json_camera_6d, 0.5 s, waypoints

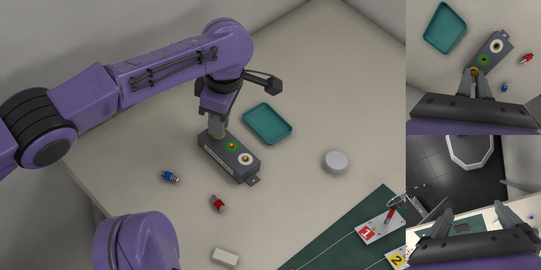R -75 247 845, -4 61 79, -55 -68 49, 94. L 29 -18 1231, -4 61 79, -37 73 -58, 15. Camera 1021, 4 -61 -79
{"right": {"position": [-0.075, 0.247, 0.845], "rotation": [-0.837, 0.414, -0.358, -0.546, -0.678, 0.493], "gripper": 0.094}, "left": {"position": [0.029, -0.018, 1.231], "rotation": [0.929, 0.313, -0.195, -0.367, 0.730, -0.576], "gripper": 0.015}}

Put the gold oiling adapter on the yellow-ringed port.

{"right": {"position": [-0.075, 0.247, 0.845], "rotation": [-0.837, 0.414, -0.358, -0.546, -0.677, 0.493], "gripper": 0.094}, "left": {"position": [0.029, -0.016, 1.234], "rotation": [0.710, 0.576, -0.405, -0.703, 0.549, -0.452], "gripper": 0.010}}
